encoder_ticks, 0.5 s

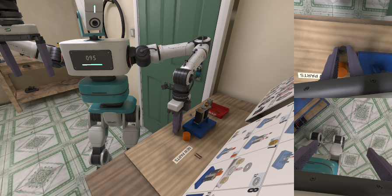R joints 132 44 -87 114 -48 105 -103, 304 -165 1158, 0 0 -100, 0 -100 0, 128. L joints 39 101 -51 130 90 -76 88, 289 412 876, 0 0 -100, -83 56 0, 20. Torso joints 342. Camera 784 307 1309, -88 -6 -48, -5 100 -2
3549,2548,1057,3348,1503,3241,877,128,2487,3201,1472,3525,3067,1188,3046,20,342

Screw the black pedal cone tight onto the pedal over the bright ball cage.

3550,2548,1057,3348,1503,3241,877,128,2573,3323,1551,3476,3244,1081,3317,0,342
